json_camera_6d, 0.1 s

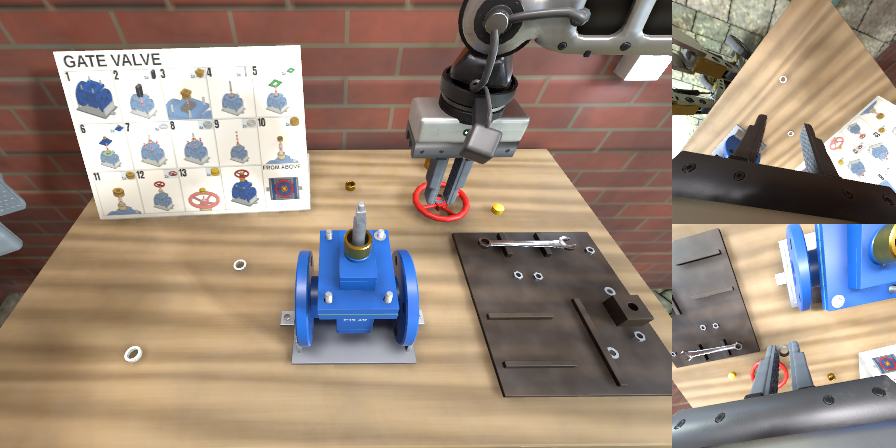R 137 -41 422, 0 66 75, -100 1 -2, 14. L -284 -4 272, 0 66 75, -50 -65 57, 43. Base. Head 0 49. Camera 475, 0 -66 -75
{"right": {"position": [0.137, -0.041, 0.422], "rotation": [0.021, 0.754, -0.657, -1.000, 0.014, -0.016], "gripper": 0.014}, "left": {"position": [-0.284, -0.004, 0.272], "rotation": [-0.868, 0.373, -0.329, -0.497, -0.653, 0.572], "gripper": 0.043}, "base": [0.000, 0.000, 0.000], "head": [0.000, 0.849]}

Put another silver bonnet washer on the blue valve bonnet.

{"right": {"position": [0.082, -0.047, 0.406], "rotation": [0.260, 0.728, -0.634, -0.966, 0.191, -0.177], "gripper": 0.011}, "left": {"position": [-0.284, -0.004, 0.272], "rotation": [-0.868, 0.374, -0.328, -0.497, -0.652, 0.572], "gripper": 0.043}, "base": [0.000, 0.000, 0.000], "head": [0.000, 0.849]}
